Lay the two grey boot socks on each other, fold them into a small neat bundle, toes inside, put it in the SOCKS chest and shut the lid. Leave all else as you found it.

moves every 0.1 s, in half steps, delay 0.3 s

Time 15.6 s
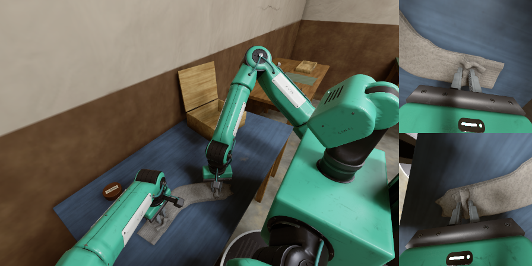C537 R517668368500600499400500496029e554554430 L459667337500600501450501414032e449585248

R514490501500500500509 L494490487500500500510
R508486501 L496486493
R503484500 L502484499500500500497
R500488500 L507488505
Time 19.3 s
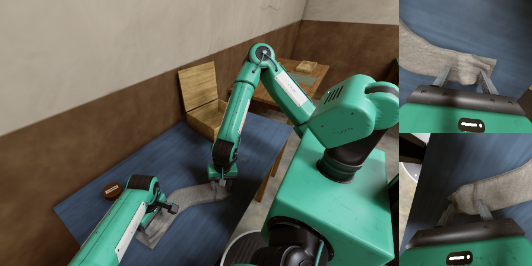C537 R520665368500600499400500495056e557552431 L457665332500600500450500414063e450587242

R500512500 L501512502
R501512502 L503512500
R503510500 L503510500
R502506499
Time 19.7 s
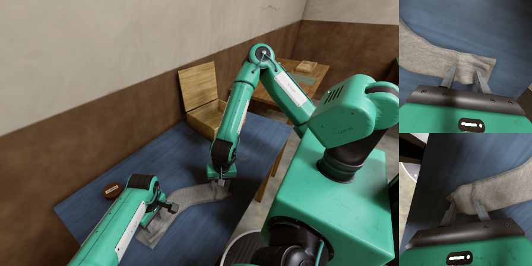C537 R519666368501600500400501495047e556553431 L457666333500600500450500414047e450587242

L502502499
hold
R503500500
hold
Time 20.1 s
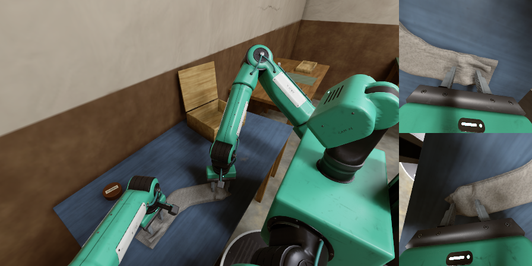C537 R519668368501600500400500495047e555553430 L457667333500600500450500414047e450588243

hold
R500494500
R497488500
R494486499
R493490498
R493500498
R494508499
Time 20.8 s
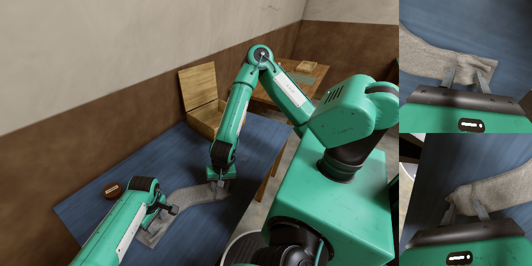C537 R518666368500600499400500495047e555553431 L457667333500600500450500414047e450588242

R496510501
R500510500
hold
hold
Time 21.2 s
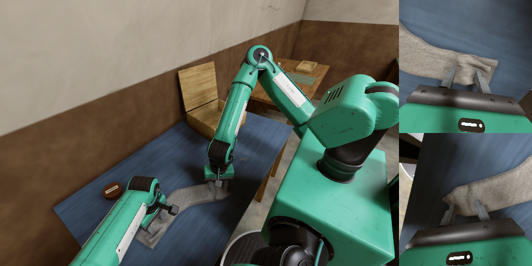C537 R516667368501600499400501495047e554554430 L457667333500600500450500414047e450588242

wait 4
R501502502
L503502500
R500502500 L505502503
R494504499500500500490 L507502505500500500490
R492504499500500500490 L508504509500500500490
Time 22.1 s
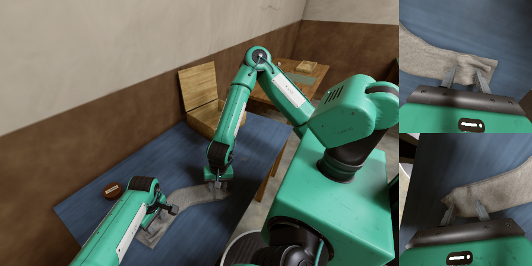C537 R516668368500600499400500495046e554555430 L457667333500600500450500414047e450588243

R489502499500500500490 L509504511500500500490
R489502499500500500490 L509502511500500500490
R490504498500500500490 L509502511500500500490
R492504499500500500490 L509502511502500499490
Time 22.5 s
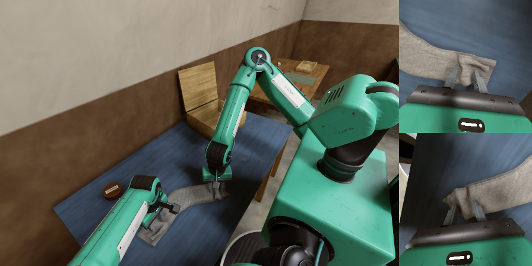C537 R514668367500600500400500495035e553555430 L458668334499600500450500414028e449588245

R492504499500500500490 L508504509502500499490
R494504499500500500492 L505504506500500500491
R497504500500500500492 L505502506500500500491
L504502505500500500495
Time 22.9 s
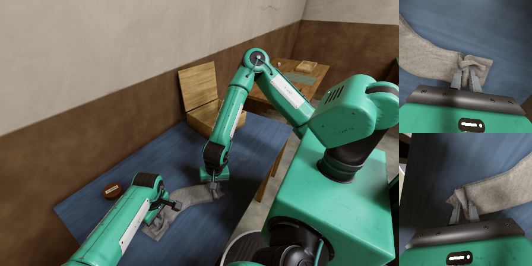C537 R512668367500600500400500495016e551556429 L459668336500600501450500413018e449587247

R500504500 L504504502500500500495
hold
hold
hold
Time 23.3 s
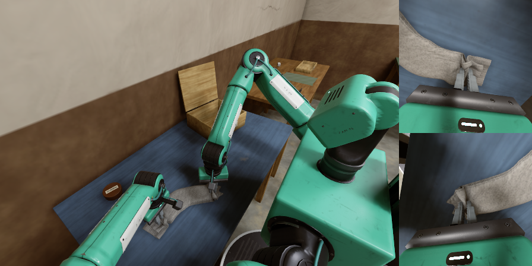C537 R511668367501600500400501495008e551556429 L459668337499600500450500413008e448587248

hold
R497488500498496501500 L503500500503500497500
R490472498498490501500 L503496500505500496500
R482458494500486500500 L504492502511500494500
R475452492500486500500 L504492502518500490500
R467454491500484500500 L503492500524500485500
R459460488500482500500 L503494500530500483500
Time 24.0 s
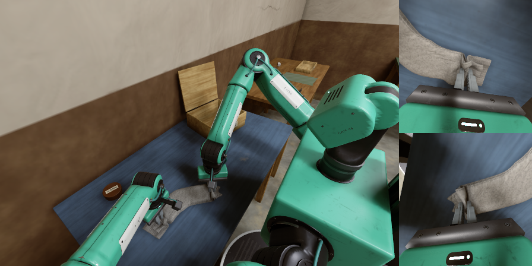C537 R509664366500600499400500490008e553556431 L459667337502600503450503413008e449588245

R452472485498482501500 L500494500532500482500
R446482485500482503500e475514482 L500494500530500483500
R444494486501482502500e467518476 L501494502528498484500
R446506485500484500500e462528477 L503494500527498486500
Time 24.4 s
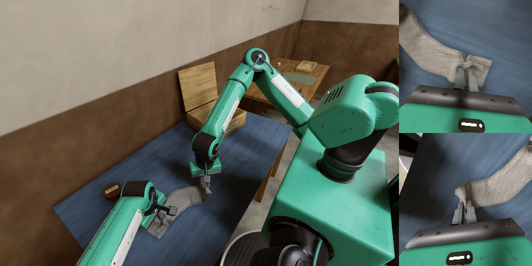C537 R501655364501600500403500478008e551558430 L460666337513597522452526416008e453597231

R449518485498484501500 L501494502521500488500
R456528487500484503500 L501496502514500491500
R467534491501488502500 L503498500507500496500
R475536492500492500500
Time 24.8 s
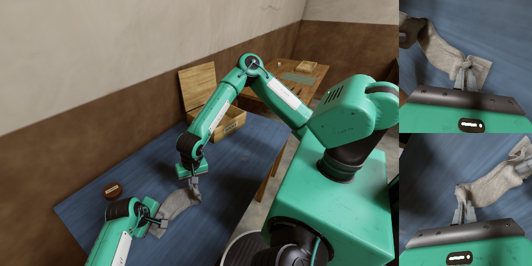C537 R488655361500600500406500465008e543563425 L459665337525588542457548424007e458603222

R482530494500494500500
R489522496
R492512496500498503500
R492502496500498503508
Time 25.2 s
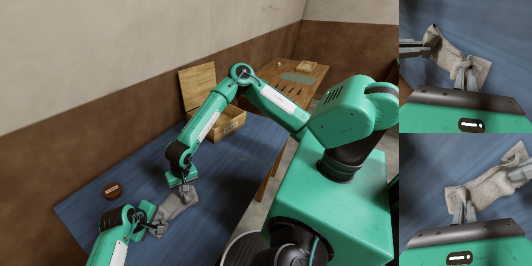C537 R480662358501600500410500457008e537570422 L459665337527585546458553426007e459604221

R492488496
R493476495500500500522
R497462497
R506454501
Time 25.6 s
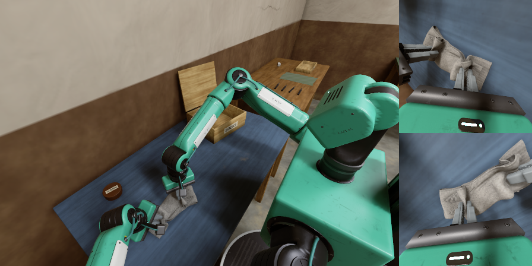C537 R478664358500600500410500456016e536571421 L459665337527585546458553426007e459604221

R519450510e522472511
R531454516500500500507e528470518
R538464518e529476523
R538476518e526482522
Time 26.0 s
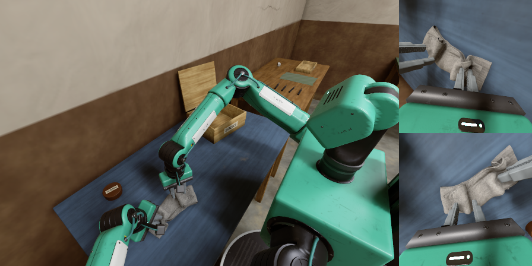C537 R478656357500600500410500456033e539566422 L459665337527585546458553426007e459604221

R525488511
hold
hold
R503498500
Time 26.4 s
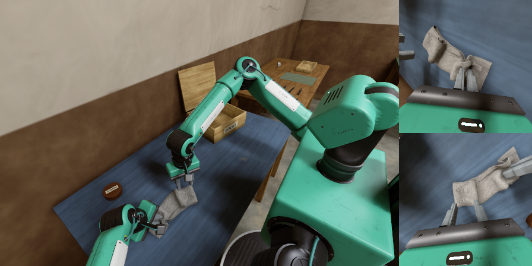C537 R485649361499600500410499456040e545562426 L459665337527585545458553426007e459604221

hold
hold
hold
R503498503 L504498502
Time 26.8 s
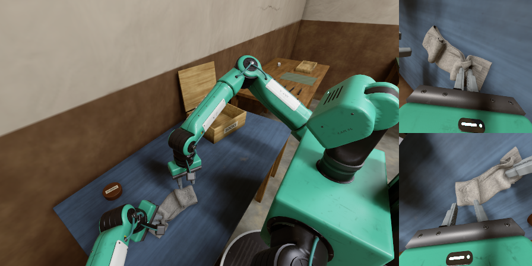C537 R485649361500600500410500456040e545562426 L459665337527585545458553426007e459604221

hold
hold
hold
R524492514500506500500 L507482505495506504500
R547486531500514500503 L510466510492514509500
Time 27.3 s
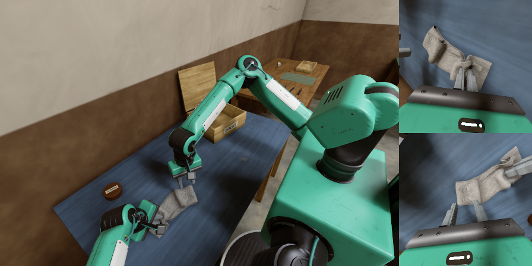C537 R485649362500600500410500456040e545562426 L460665337527585545458553426007e459604221

R562480547498518501500 L520454517490518513500e481464539
R572478552498522501505 L526450522486520514500e477454550
R570480551500528500500 L531452529486522514500e474452560
R566484549500532497506 L536458535487522516500e475452570
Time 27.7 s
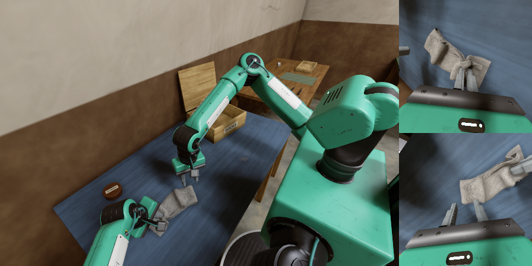C537 R492647366500600500407500462043e553558433 L461660338526588540451548427007e456599225

R560486544500534497500 L539466538487522516500e477446579
R556490542500536500506 L544476541486520514500e478450583
R554490541500538500500 L547486544486520514500e480454592
R554490541500538500505 L548494546486522514500e483458599
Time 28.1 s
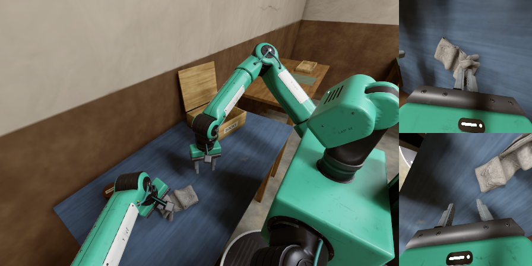C537 R506644377500600500401500484054e568552441 L468651345520594527434533433007e451588240

R553492542502538499500 L547506544487522516500e489462600
R552492540502538499506e562484516 L546516543489522515500e493468602
R550490539500538500500e562486516 L542526538487520513500
R549490537500536500506e561490514 L535532533489518512500
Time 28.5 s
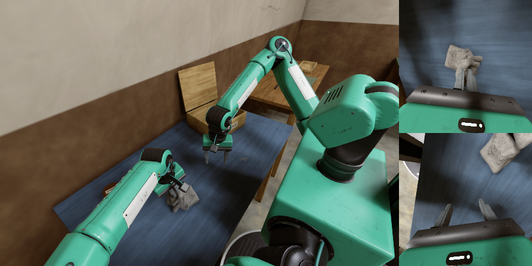C537 R518642387499600499401499513065e582548446 L478649355513598513421518441007e448578261

R541494531499534498500 L529538525492514509500
R531496521500534497505 L522540518494510508500
R519496513502530499500 L515534511497506505500
R509496505501528502505 L512524508
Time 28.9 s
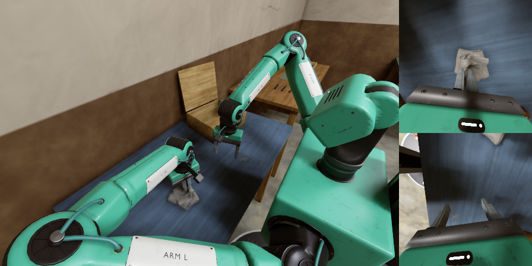C537 R529640395499600499409500540077e596545449 L486655363504600503412505453007e448574281

R506498501500528500500 L512512505498502501500
R504498499502528499505e501486486 L512500505498502501510
R503498500502526499500 L512486505
R503498500500526500505e500500500 L510472502500500500526
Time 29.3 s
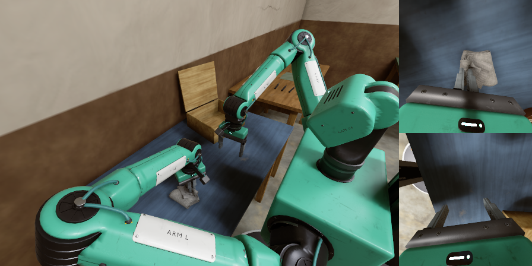C537 R532640398499600499421500561087e600543448 L490662366501600500410501456007e448576289

R503498500500526500500 L502458499
R503500500500528500505e498508507 L492448494500500500528e507478474
R499498496500526500500 L472444482e504482455
R494498492500524500505 L455446470500500500510e500492438
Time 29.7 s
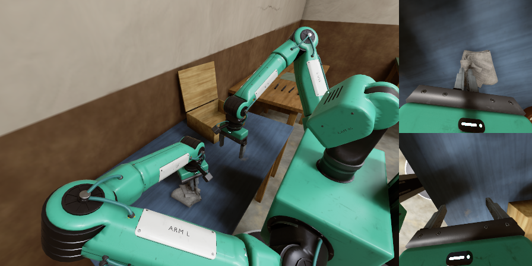C537 R533640398500600500435500576097e600542446 L492658367500600500410500456008e449573289

R476500481500520500500 L437456456e498500419
R460502468500514500503 L427466443500500500505e499512410
R442502455500508500500 L423476432e501522403
R426502445 L424482427e503526404
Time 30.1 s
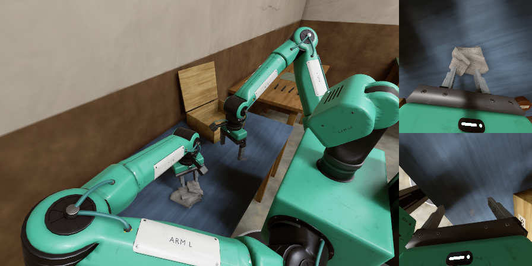C537 R532640397500600499451501587107e597541444 L484646362500600500410500456046e450570275

R418502438 L426482426501500502500e509528407
R417502437501500502500 L428482425e514528410
R418502435 L426482423e518530418
R417502437 L428482425e518532425
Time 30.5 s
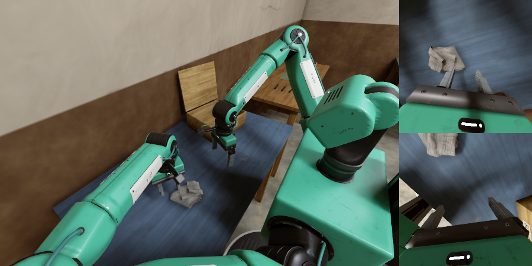C537 R517641387501600499456501590110e579539435 L466641348501600500410501456051e451576253

R415502438 L429484426e519532432
R419502440 L429482426e520530442
R431502448 L430482428e519528451
R448502460 L434484433e518522459
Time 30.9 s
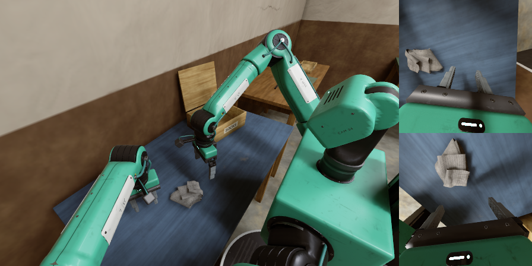C537 R498641373500600500456500590110e560543422 L449638331501600501410501456051e455583235

R467500476 L446486444
R484498487 L459486456
R496498495 L478492477
R500498500
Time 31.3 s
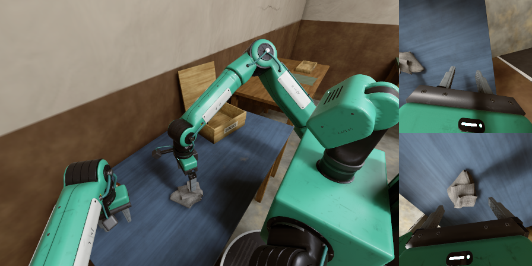C537 R483642362500600500456500590110e549547414 L433635315501600501410501456051e459589224

hold
hold
R513514503 L503498500
R523532502
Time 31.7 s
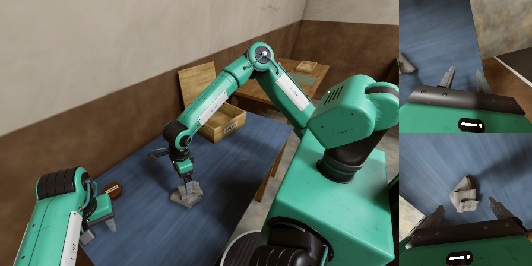C537 R481642361500600500456500590110e549548413 L429633310501600500410501456051e460590223

R527546504
R527552504
R524554504
R517552502
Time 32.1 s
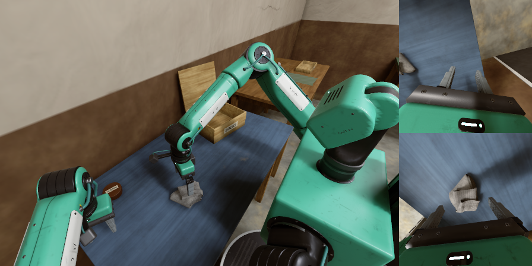C537 R484647361500600500456500590110e548549414 L429633310501600500410501456051e460590223

R510548502
R506542501
R503534500
R502526499500502500493
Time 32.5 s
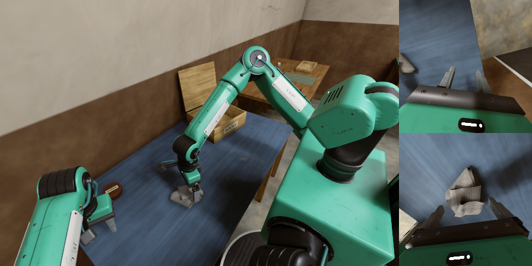C537 R488659362500600500456500590110e545552414 L429633310501600500410501456051e460590223

R500516500
R500508500500500500478
R499504498
R499500498501500502490
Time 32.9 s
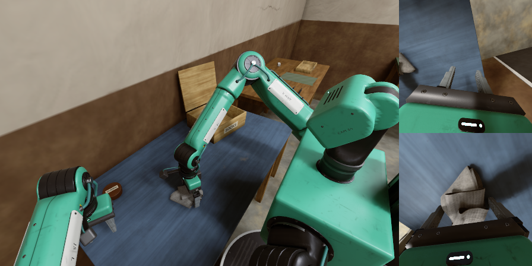C537 R488667362500600500457501590103e542555413 L429634311501600500410501456051e460590223

R500498500501500502490
R502498499500500500490
R500500500500500500490
R499500498500500500490
